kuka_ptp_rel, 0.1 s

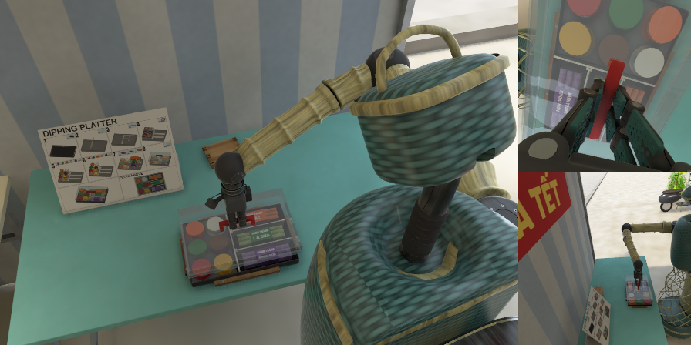R joints 95 15 69 111 87 70 15, 574 130 938, 1 0 -100, 99 -16 1, 15. Torso joints 764. Base. Camera -215 349 2039, 63 -24 -74, -38 -92 -3

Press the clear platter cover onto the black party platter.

PTP_REL {A1 -0.23, A2 -0.68, A3 -0.56, A4 -0.28, A5 -0.79, A6 -0.01, A7 0.65}
GRIP(0.0)
